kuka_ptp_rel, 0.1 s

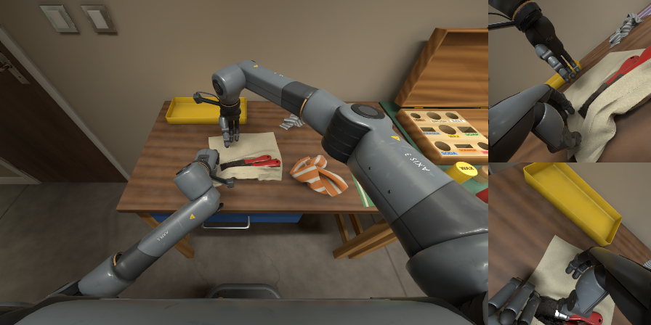R joints 80 16 -67 43 -106 82 -139, 607 61 928, -50 -1 -87, 87 0 -50, 50, tips 16 13 124, 27 80 125, 6 80 125, -16 80 121. L joints 4 29 -42 120 -17 -69 55, 522 109 874, 26 0 -96, -96 0 -26, 35, tips 17 -21 123, 26 -72 125, 6 -73 125, -15 -73 121. Torso joints 668. Base. Head 0 52. Camera 125 0 1416, 62 0 -79, 0 -100 0

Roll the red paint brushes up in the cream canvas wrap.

R: PTP_REL {A1 -0.43, A2 -1.25, A3 -0.39, A4 -1.38, A5 -0.27, A6 -0.97, A7 -0.12}
R: GRIP(49.9)
L: GRIP(39.6)
